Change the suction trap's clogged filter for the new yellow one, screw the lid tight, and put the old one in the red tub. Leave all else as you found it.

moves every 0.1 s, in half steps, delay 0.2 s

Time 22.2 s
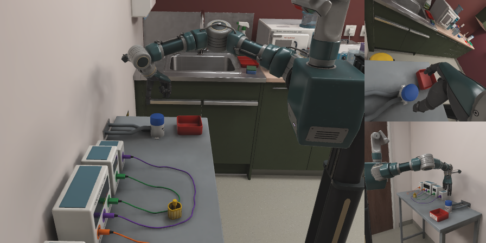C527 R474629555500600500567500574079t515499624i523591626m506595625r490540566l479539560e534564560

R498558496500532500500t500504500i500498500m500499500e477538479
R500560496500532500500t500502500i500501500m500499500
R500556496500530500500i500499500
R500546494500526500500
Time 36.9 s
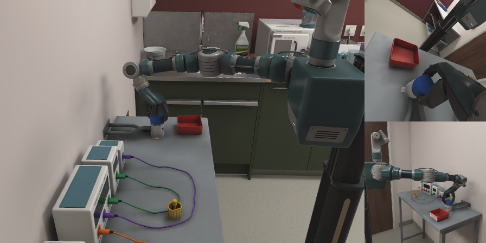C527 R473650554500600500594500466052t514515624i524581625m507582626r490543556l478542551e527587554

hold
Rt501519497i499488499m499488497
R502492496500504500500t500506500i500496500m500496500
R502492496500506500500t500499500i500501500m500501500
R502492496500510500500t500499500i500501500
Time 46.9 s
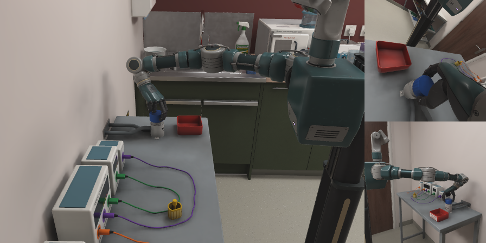C527 R473646554500600500570500428052t515513624i524580625m506580625r490542556l478542551e533585562

R507476486500540502500
R507480480500540502500e532486538
R512484471498540500500
R514488463498540500500
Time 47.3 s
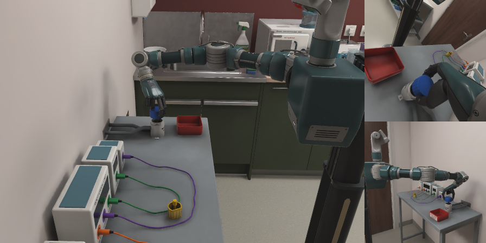C527 R474641552500600501545501411052t516513624i524580625m506580625r490542556l478542551e540583570

R517494455500540500500
R517498451500540500500
R517498447500540500500
R517500447498540500500
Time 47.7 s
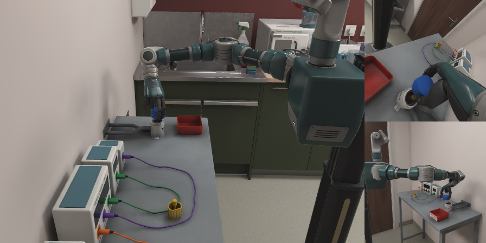C527 R476640545500600501522501402052t516513624i524580625m506580625r490542556l478542551e548582578

R517504451498540500500e533494524
R517510455500540500500
R515516461500540500500
R512522465500540500500
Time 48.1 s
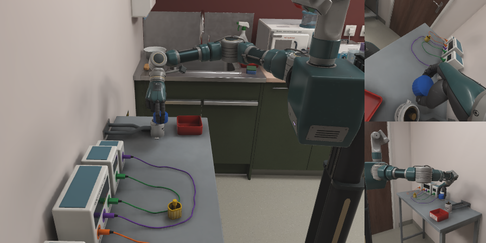C527 R479641535500600500494500400052t516513624i524580625m506580625r490542556l478542551e555580583

R510530473500540500500
R510538477500540500500
R507548484500540500500
R504556492500540500500e510504507
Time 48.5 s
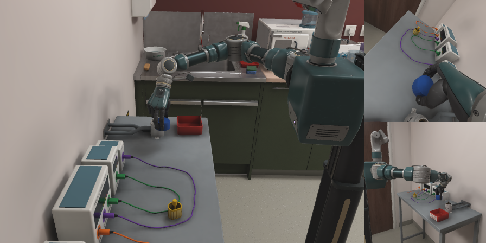C527 R481646529500600501467501406052t516513624i524580625m506580625r490542556l478542551e559581586

R502558496500538502500
R502554498500534502500
R502544498500528500500t501526495
R502534498500522500500
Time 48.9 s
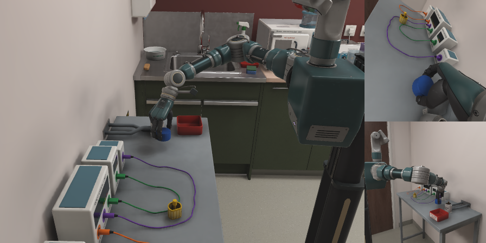C527 R482657527500600500443500418052t516513624i524580625m506580625r490542556l478542551e561582586

R502526496500516500500
R502520496500512500500
R502510498
hold
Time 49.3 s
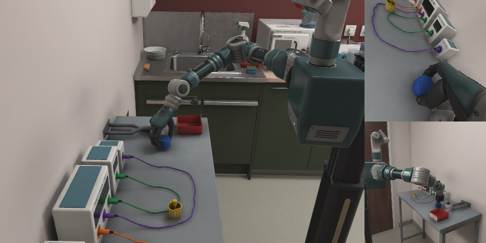C527 R482664527501600500431500427052t515513624i524580625m506580625r490542556l478542551e560583586

R502500498
hold
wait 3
R500498500
R500498500500502500500
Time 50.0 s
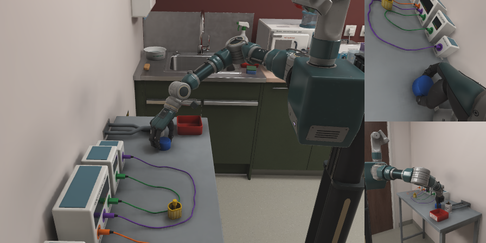C527 R482665527501600500430500428052t515513624i524580625m506580625r490542556l478542551e560583586

hold
hold
R502500498502498502500t500520497i499489499m500489498
Rt500507500i499496500m500496500
